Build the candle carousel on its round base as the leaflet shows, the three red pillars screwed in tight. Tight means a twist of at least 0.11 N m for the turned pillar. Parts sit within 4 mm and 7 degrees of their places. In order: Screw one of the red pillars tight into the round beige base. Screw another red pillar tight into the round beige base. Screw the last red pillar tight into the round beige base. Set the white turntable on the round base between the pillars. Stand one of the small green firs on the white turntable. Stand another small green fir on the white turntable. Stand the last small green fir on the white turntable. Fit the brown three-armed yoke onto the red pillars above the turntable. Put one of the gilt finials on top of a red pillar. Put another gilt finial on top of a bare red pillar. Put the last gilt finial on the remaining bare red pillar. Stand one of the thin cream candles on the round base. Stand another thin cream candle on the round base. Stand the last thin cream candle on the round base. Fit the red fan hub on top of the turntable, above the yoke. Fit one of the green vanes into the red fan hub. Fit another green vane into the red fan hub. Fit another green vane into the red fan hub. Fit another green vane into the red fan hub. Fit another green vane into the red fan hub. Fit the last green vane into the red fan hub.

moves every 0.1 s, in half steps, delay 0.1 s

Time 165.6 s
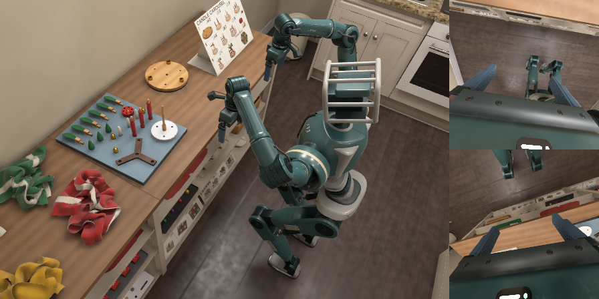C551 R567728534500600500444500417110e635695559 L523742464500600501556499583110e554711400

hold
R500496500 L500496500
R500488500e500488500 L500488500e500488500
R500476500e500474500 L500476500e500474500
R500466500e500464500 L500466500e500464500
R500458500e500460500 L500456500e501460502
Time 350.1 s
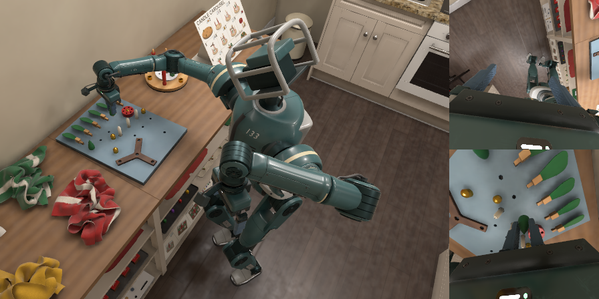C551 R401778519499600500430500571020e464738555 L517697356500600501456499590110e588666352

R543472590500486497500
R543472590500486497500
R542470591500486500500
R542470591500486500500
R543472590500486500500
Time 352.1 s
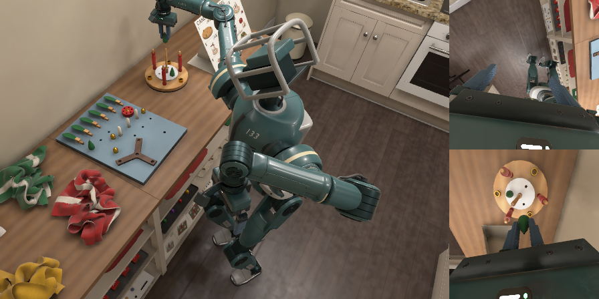C551 R447754617500600500403500525020e514699582 L517697356499600501456499590110e588666352

R500604500
R499602498
R500594500
R500582500e492528503
R500556500e494520502
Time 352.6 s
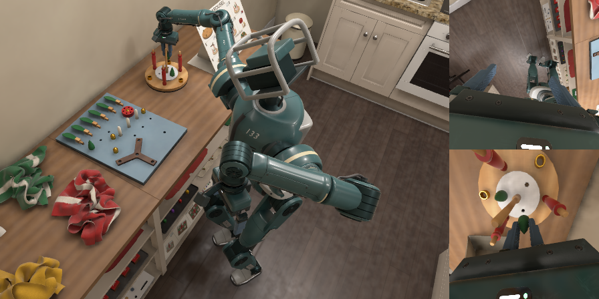C551 R448781618501600500403501525020e512706583 L517697356499600501456499590110e588666352

R500530500
hold
R502502499
hold
hold
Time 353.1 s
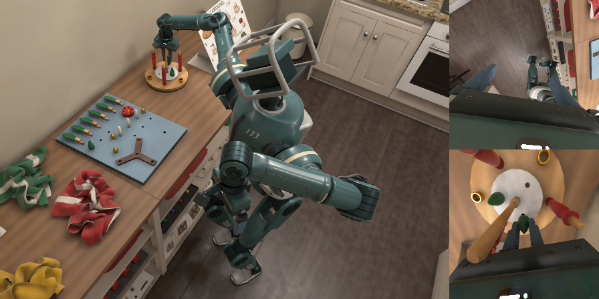C551 R448787618500600500403500525020e510709583 L517697356500600500456499590110e588666352

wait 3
R499502498
R499504496500498500500
R501508494
R502510496
R500510497
R500512500
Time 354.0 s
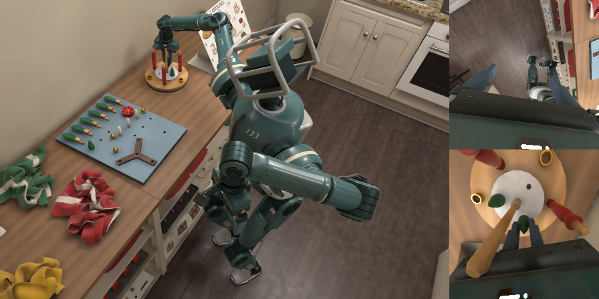C551 R448788617500600500403500524020e511709583 L517697356500600500456499590110e588666352

R498512501
R498510501
hold
hold
hold
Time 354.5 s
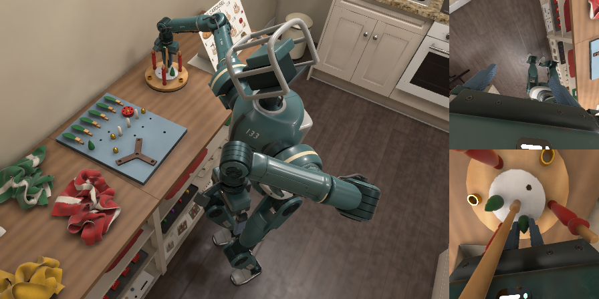C551 R448791617500600500403500524020e510709583 L517697356500600500456499590110e588666352

R502500499500500500520
hold
R500498500
hold
R500500500
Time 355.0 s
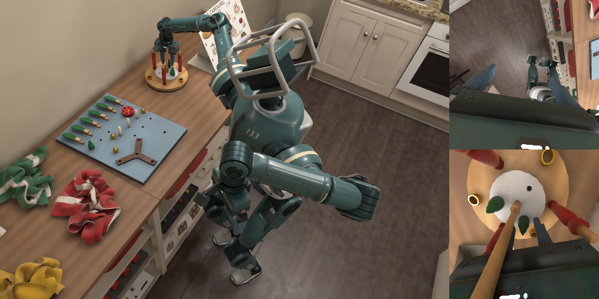C551 R448790617500600500403500524040e510709583 L517697356500600500456499590110e588666352

hold
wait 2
R500490500
R500468500
R500444500
R500420500
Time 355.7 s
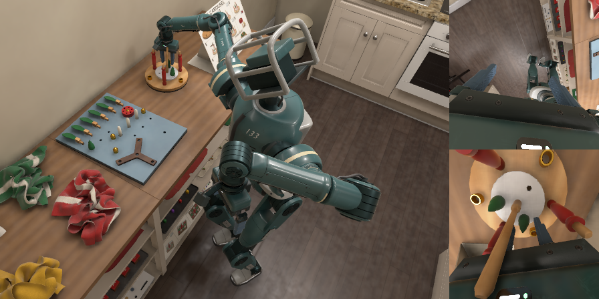C551 R448787617500600500403500524040e511708583 L517697356500600500456499590110e588666352

R500402500
R500396500e515478497
R494404492500502500500e509482496
R483420470500508500500e499482496
R473446446500514500500e496484495
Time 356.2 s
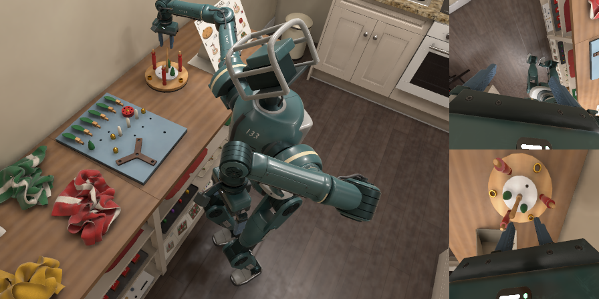C551 R447762616500600500403500525040e515702582 L517697356500600500456499590110e588666352

R463482423500520500500e493494498
R457508410500524500500e486498498
R454518407500524500500e480502497
R456520406498524501500
R457518407498524501500
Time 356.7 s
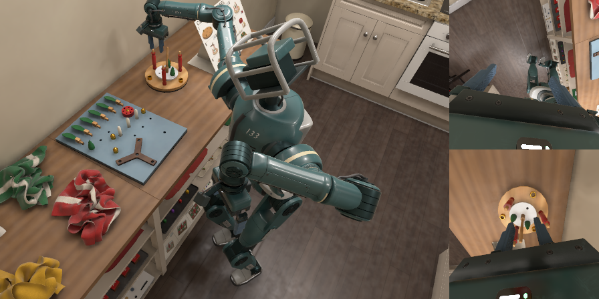C551 R437757596500600501409500542040e512700582 L517697356500600500456499590110e588666352

R456518409500524500500
R454518407500524500500
R454518407498524501500
R457518407498524501500
R457516407500522500500
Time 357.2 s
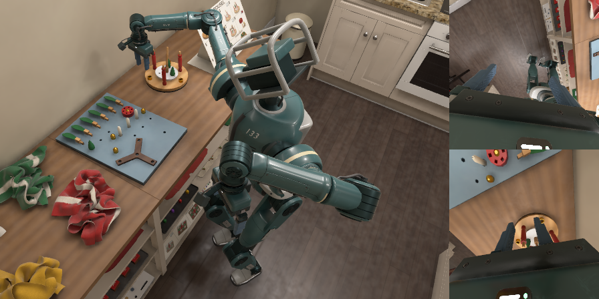C551 R425762570500600500422500562040e500706580 L517697356500600500456499590110e588666352

R454516407500522500500
R454518407500524500500
R456518409501524502500
R456518409501524502500e432570451
R456516409498524501500
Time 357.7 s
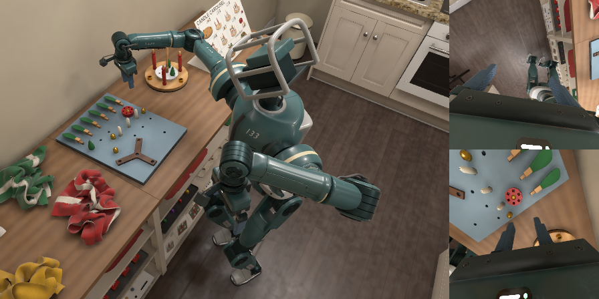C551 R413767544500600500437500578040e481725573 L517697356500600500456499590110e588666352

R454516407498524501500
R454518407501524502500
R456518406501524502500e443522428
R457518407500524500500e447508427
R456516409500522500500e453510423
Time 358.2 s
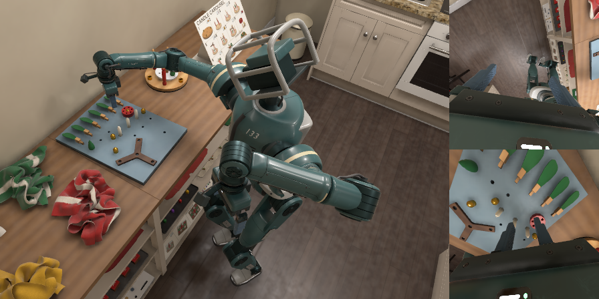C551 R400771518500600500457500590040e463737554 L517697356500600500456499590110e588666352

R456518409500522503500
R456518409500524503500
R456516409501524502500
R458522415500522500500
R465534429498520501500
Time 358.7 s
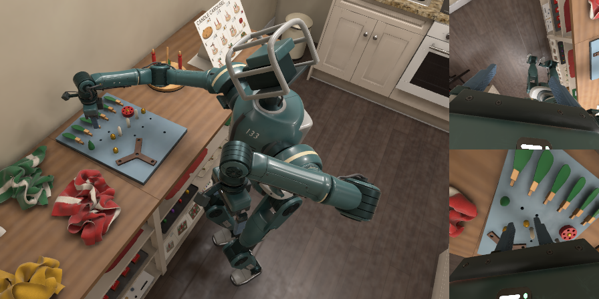C551 R388776492500600501479499598040e451739530 L517697356500600500456499590110e588666352

R477540452500516503500
R487534479
R496524495
hold
hold
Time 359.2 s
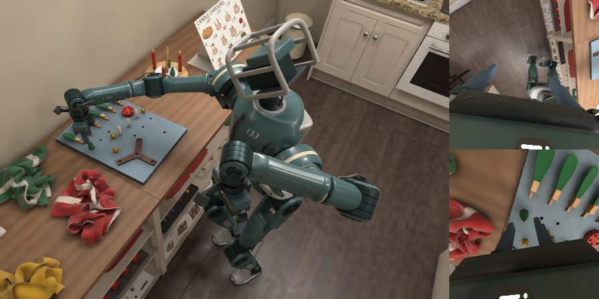C551 R383784481500600501490499600040e448740517 L517697356500600500456499590110e588666352

hold
hold
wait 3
R500508503
R500518503499502498500
R500532503
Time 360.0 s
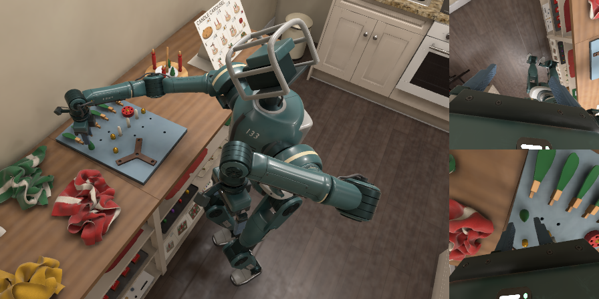C551 R383785481500600500490500599040e448740518 L517697356500600500456499590110e588666352

R500542500
R500542500
R502534499
R502518499
R500506500
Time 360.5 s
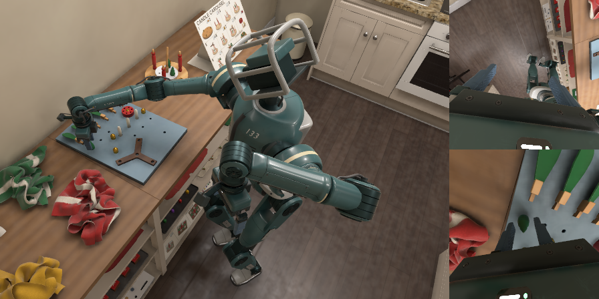C551 R383795482501600500491500600040e449744517 L517697356500600500456499590110e588666352

hold
hold
R500498500500500500460
hold
hold
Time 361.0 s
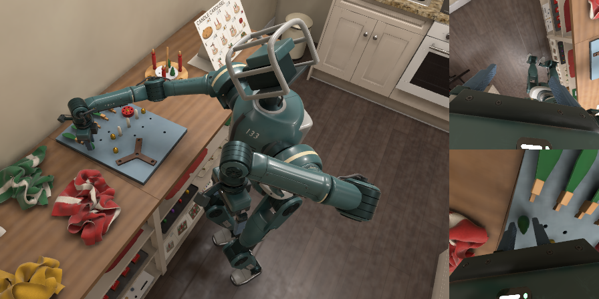C551 R383796482500600500491500600029e449744517 L517697356500600500456499590110e588666352

hold
hold
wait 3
R500486500
R501470504500502500500
R512460526500514500500
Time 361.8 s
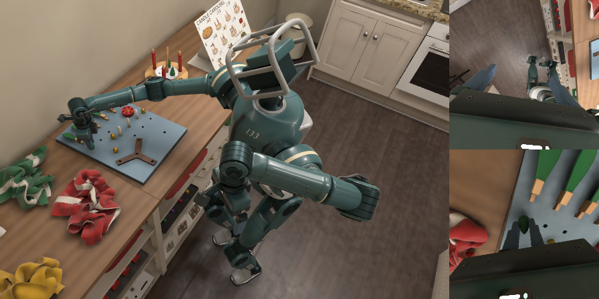C551 R383795482500600500491500600020e449744517 L517697356500600500456499590110e588666352

R524460550500528500500
R535472576500538500500
R542484591500544500500
R544492597499548498500e540514589
R544494597499548498500e544508584
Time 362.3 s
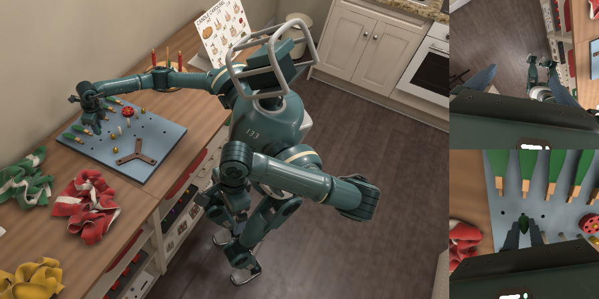C551 R390786497499600500518500598020e454744536 L517697356500600501456499590110e588666352

R544494597502546499500e547492585
R545494596502546499500e549484581
R545494596499548498500
R542494595499548498500
R541496597499546498500
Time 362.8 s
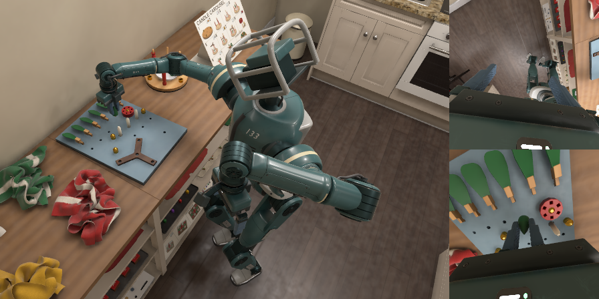C551 R402784524499600500560500580020e468742559 L517697356500600501456499590110e588666352

R544496597500546500500
R544494597502546499500
R542492595502546499500
R542494595500546500500
R544492597500546500500
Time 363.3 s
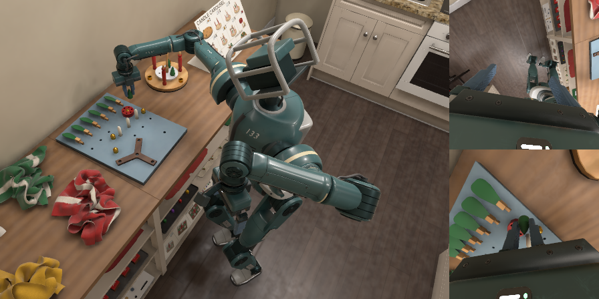C551 R414783551500600500589500545020e485722575 L517697356500600501456499590110e588666352

R544492597500548500500
R544494597500548500500
R544494597500546500500
R544494597500546500500
R544496597502546499500
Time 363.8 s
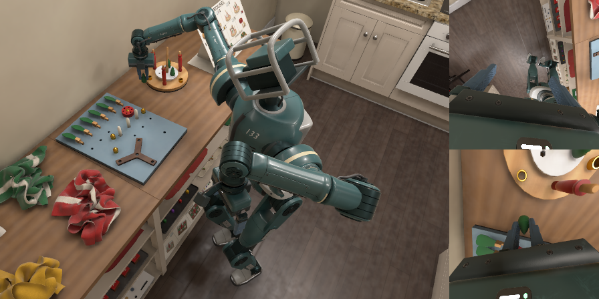C551 R426781578500600500600500502020e497700578 L517697356500600500456499590110e588666352

R542500595502546499500
R537512584500542500500
R530522568500536500500
R518526539502520499500
R505522511502506499500
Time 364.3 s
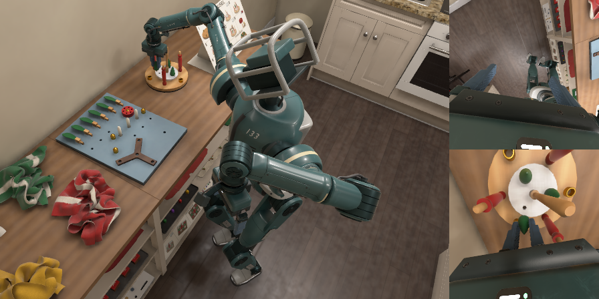C551 R436783602500600500592500461020e501697578 L517697356499600500456499590110e588666352

R500512500
R500504500
hold
hold
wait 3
R503502500
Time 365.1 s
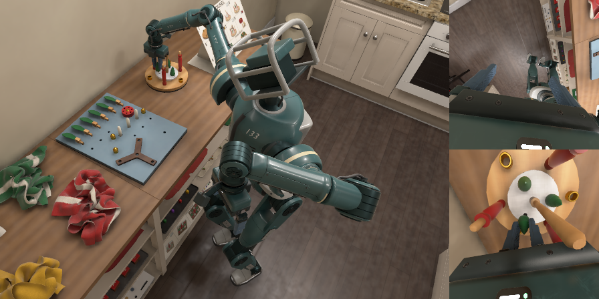C551 R437786603500600500591500459020e500698578 L517697356500600500456499590110e588666352

R506504501
R507506502498500501500
R507508502
R504510502
R500512500
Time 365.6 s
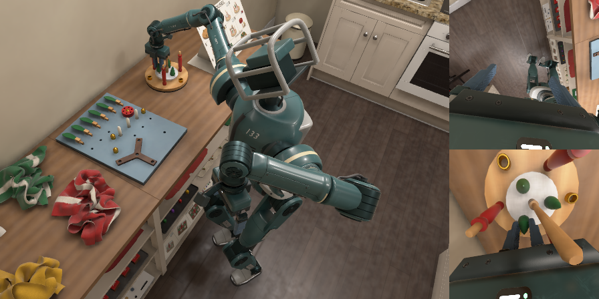C551 R438788604500600500591500459020e501698578 L517697356500600500456499590110e588666352

R498512501
R500510500500498500500
R499510496500490500500
R500508493500486500500
hold
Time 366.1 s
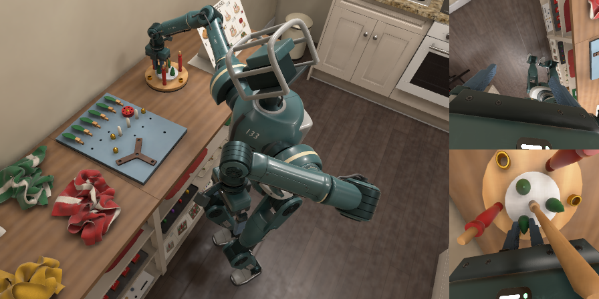C551 R438791603500600500592500462020e500699579 L517697356500600500456499590110e588666352

R500502500
hold
hold
R500500500500500500524
hold
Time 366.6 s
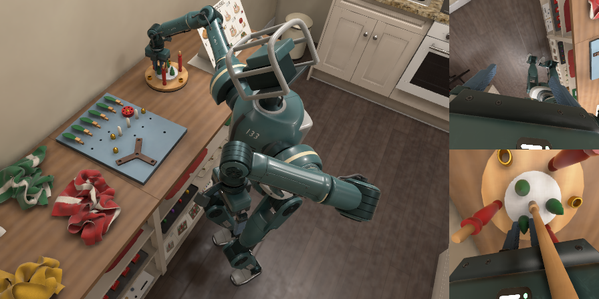C551 R438791603500600500594500465020e500700579 L517697356500600500456499590110e588666352

hold
hold
hold
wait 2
R500498500
R500492500
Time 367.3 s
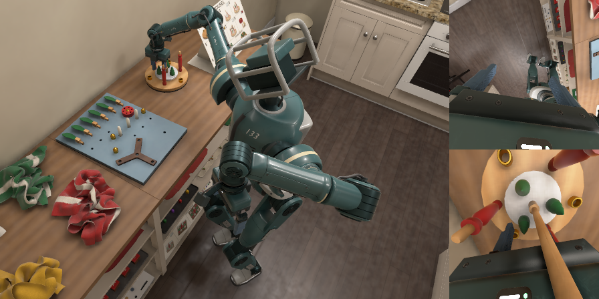C551 R438791603500600500594500465044e500700579 L517697356500600500456499590110e588666352

R500472500e511492502
R500448500e518484501
R500424500
R499408496500498500500
R499406486500494500500
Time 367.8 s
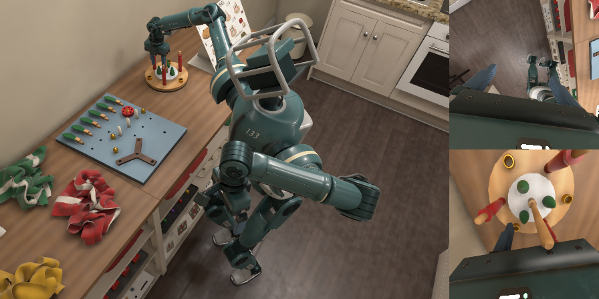C551 R438780603500600500594500465044e503695578 L517697356500600500456499590110e588666352

R500422466500488500500
R499464434499480498500
R500502408499472498500
R500518401500468500500
R500520401500468500500e502498499
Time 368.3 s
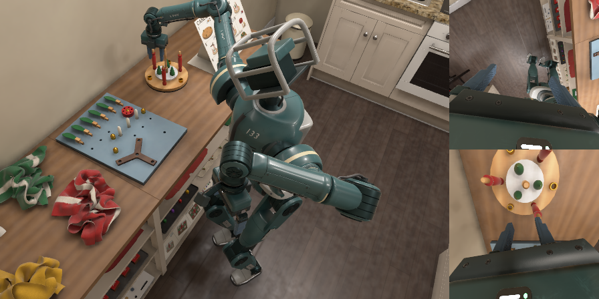C551 R438765589500600500598500480044e508686575 L517697356500600500456499590110e588666352

R500520401499470498500
R499520400497470500500
R499522400498468501500
R500522401500468500500
R500520401499468498500
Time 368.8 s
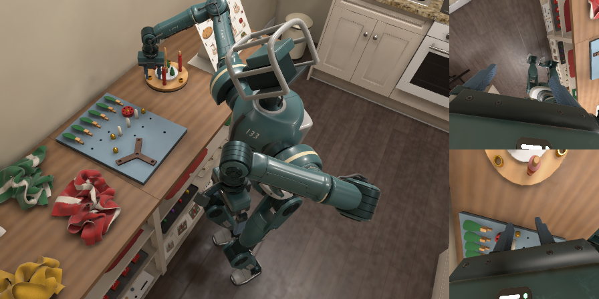C551 R438771562500600500599500510044e506686575 L517697356500600500456499590110e588666352

R500520401499468498500
R500522401500468500500e459542505
R500522401500470500500
R499520400498468501500
R499520404498468501500
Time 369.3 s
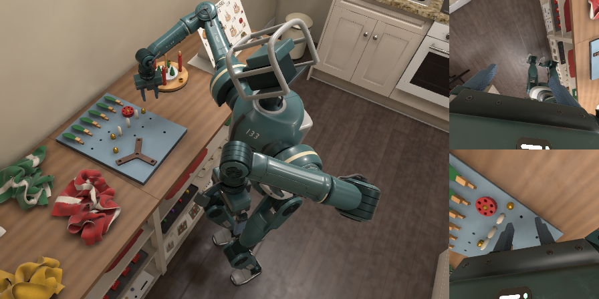C551 R438777534500600501592499540044e495696575 L517697356500600500456499590110e588666352

R499518421499474498500
R498514440499482498500e462664493
R497512445498484501500e468656474
R497512428500478503500e457634447
R500518411500472500500e446600433
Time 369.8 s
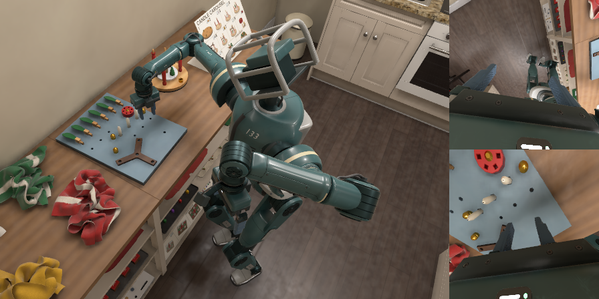C551 R438781513500600500580500559044e483732573 L517697356500600500456499590110e588667352

R498520400500468500500e440560428
R500520398500468500500e441532429
R501520400500470500500e442512431
R501522403498470501500e448510429
R499530417498472501500e461508439
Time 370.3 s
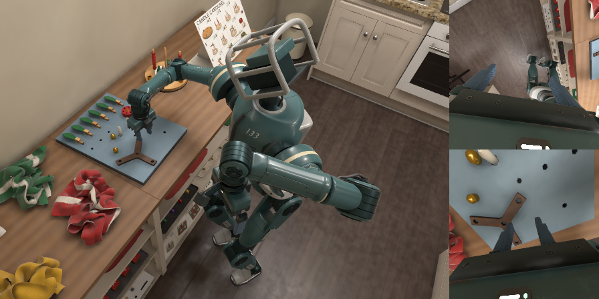C551 R438786487500600501560499580044e467748554 L517697356500600500456500590110e588666352

R498542437500474500500e476516450
R500540463499484498500e492516471
R502530486497494500500
R502516499
hold
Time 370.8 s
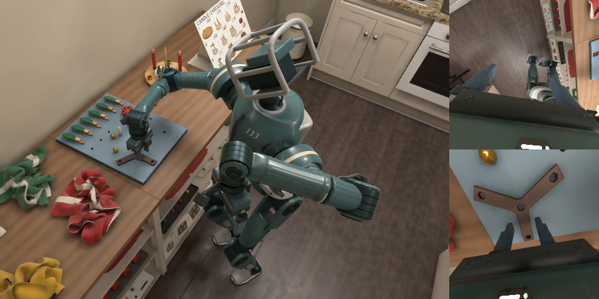C551 R437795472500600500544500590044e461752542 L517697356500600500456499590110e588666352

R498500501
hold
hold
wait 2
R498506501500502500500
R496514501
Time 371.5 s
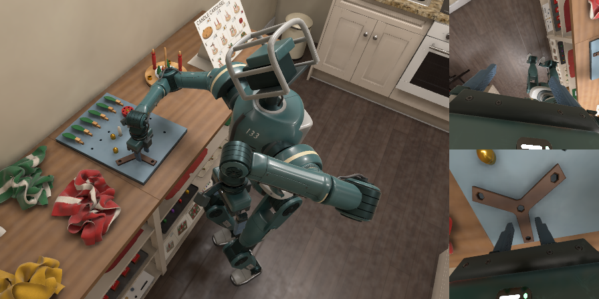C551 R437796472500600500544500590044e461752543 L517697356500600500456499590110e588666352

R497520500502502499500
R500520500
R500512500
hold
R500500500
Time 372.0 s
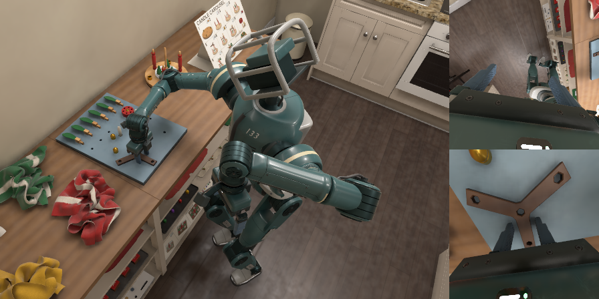C551 R437800472501600501545499589044e462753543 L517697356500600500456499590110e588666352

hold
R500500500500500500460
R500500500500500500460
R500500500500500500461
hold
hold
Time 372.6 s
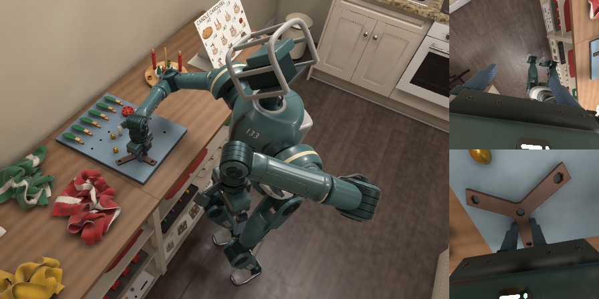C551 R437800472500600501545499589025e462753543 L517697356500600500456499590110e588666352

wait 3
R500478503498502501500
R501454512498506501500
R504442539500514500500
R507442567502520499500
R506448587502524499500
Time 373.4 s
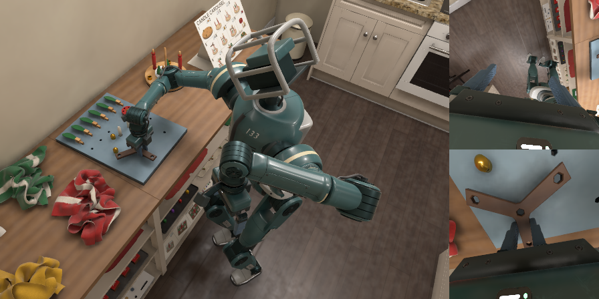C551 R437792476500600500550500586025e462750546 L517697356500600501456499590110e588666352

R507460594500524500500
R508466599500524500500
R508468599502524499500
R508470599502524499500
R509470600500524500500
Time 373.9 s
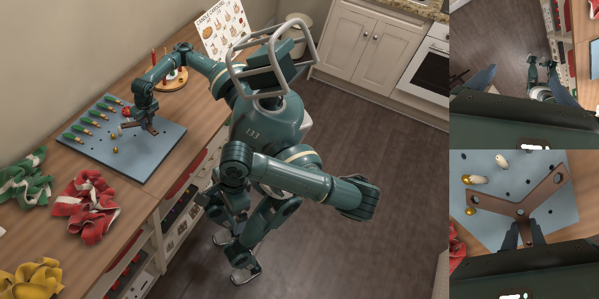C551 R439780502500600500569500573025e475733568 L517697356500600501456499590110e588666352

R509468600500524500500
R508468599500524497500
R506470600502524499500e579416524
R506470600500524500500e578428515
R509468600500524500500e573442509
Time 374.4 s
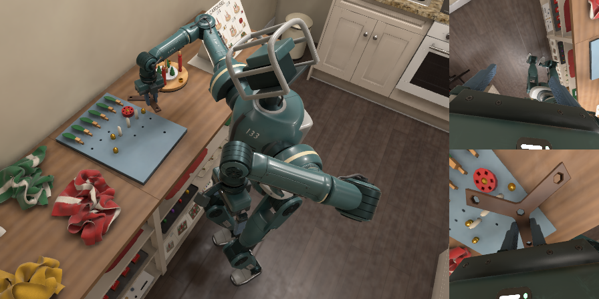C551 R441772530500600500584500555025e497707579 L517697356500600501456499590110e588666352

R509468600500524500500
R508470599500524500500
R506470600502524499500
R506470600503524500500
R508468599503524500500
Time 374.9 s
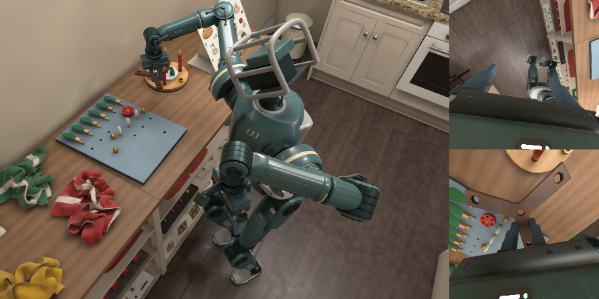C551 R443763558500600499594500534025e514695580 L517697356500600500456499590110e588666352

R509468600500524500500
R508470599500524500500e520498500
R506472600502524499500e508502501
R506476600502524499500e503502500
R506490590503522500500
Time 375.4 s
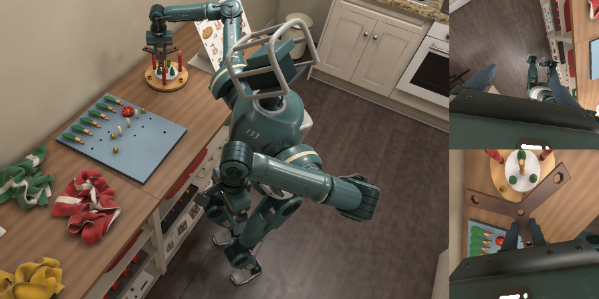C551 R446755585500600499599500511025e520692580 L517697356499600501456499590110e588666352

R506506572503518500500
R503516542
R499518513500502500500
R499512498
hold
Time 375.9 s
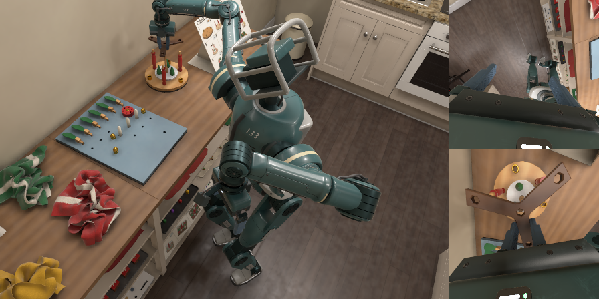C551 R447756601500600500600500499025e519694580 L517697356499600500456499590110e588666352

hold
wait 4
R500502500
R500506497500502500500
R499510496
R499510498
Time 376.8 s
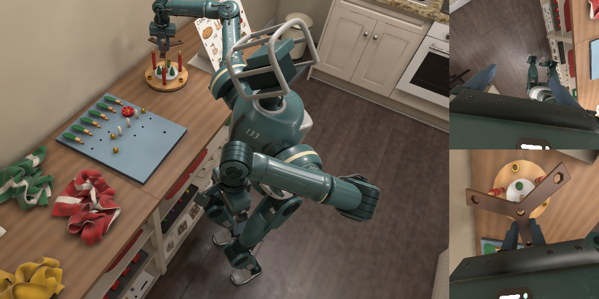C551 R447758601500600500600500498025e519694580 L517697356500600500456499590110e588666352

R499510498
R500510500
R500512500
R500512500
R500512500
